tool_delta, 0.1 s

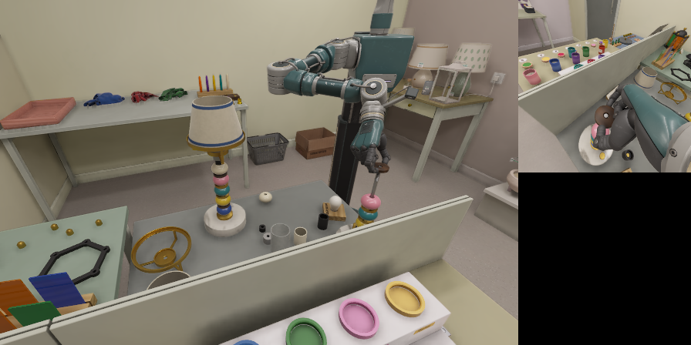R 326 355 590, 33 89 -32, -71 1 -70, 25, tips 17 20 107, 16 74 108, 6 45 63, -10 42 56, -22 42 51. Base. Camera 659, -1 52 86, 100 1 0

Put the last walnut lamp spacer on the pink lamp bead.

R496499508500500500485t501515495i502485494m500500500r500500500l501499500 B500500500
